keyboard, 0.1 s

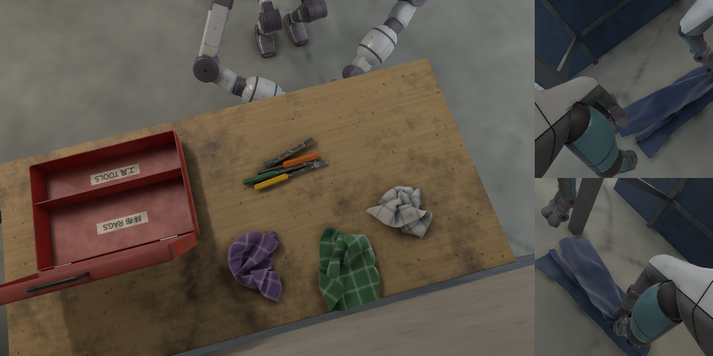R 160 1925 797, 1 100 -4, 63 -4 -77, 0, tips 21 42 153, 30 59 154, 6 57 153. L 355 1895 893, 1 100 -9, -21 9 97, 40, tips 22 -28 153, 30 -88 154, 6 -88 154. Base. Camera 2020, -3 96 29, 100 4 0

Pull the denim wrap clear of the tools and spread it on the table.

R> r11 w5 e1 L> x1
